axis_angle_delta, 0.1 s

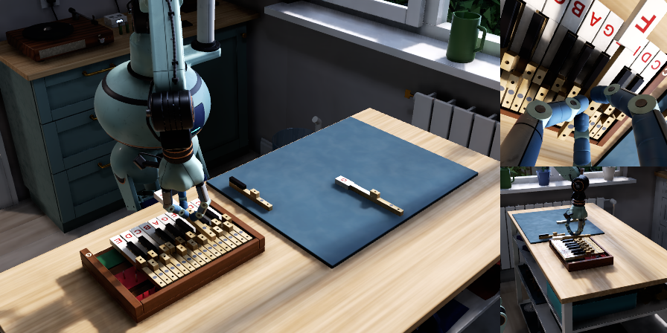R 467 -274 105, -6 8 -99, 0 100 8, 10, tips 0 -2 144, 17 7 146, -16 6 146. Base. Camera 1325 -843 837, -64 56 -52, 66 75 -1

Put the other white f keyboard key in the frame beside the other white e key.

position: 0.6 -5.5 0.0; rotation: -0.97 -0.24 0.05 0.2; gripper: 0.0; thumb: 0.0 0.1 -0.1; index: -0.9 -0.2 -0.3; middle: 1.0 -0.2 -0.4
